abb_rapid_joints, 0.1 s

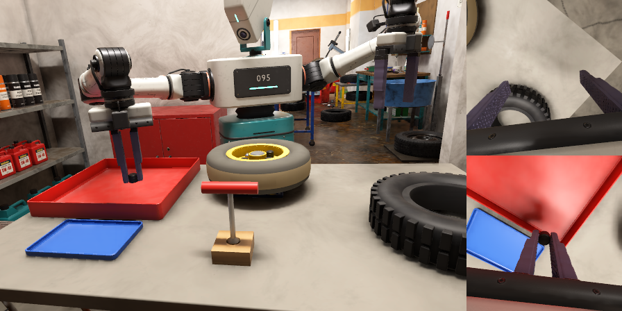R joints 100 72 -86 95 95 -102 22, 437 -434 956, 0 1 -100, -1 100 1, 20. L joints 121 44 -97 88 -68 105 -114, 470 250 1078, 0 0 -100, -34 94 0, 128. Torso joints 304. Base. Camera 1153 -347 1197, -93 21 -29, 24 97 -6
T_ROB_R: MoveAbsJ [99.7,72.4,-86.5,94.7,94.6,-102.5,22.0], vmax, fine, tool0;
T_ROB_R: g_MoveTo 20.4;
T_ROB_L: MoveAbsJ [121.3,43.7,-97.2,87.6,-68.0,105.3,-114.4], vmax, fine, tool0;
T_ROB_L: g_MoveTo 128.0;
Set_torso [304.3];
Set_base [0.0,0.0,0.0];

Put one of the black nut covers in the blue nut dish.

T_ROB_R: MoveAbsJ [97.3,72.1,-86.7,84.6,91.3,-100.5,14.9], vmax, fine, tool0;
T_ROB_R: g_MoveTo 14.5;
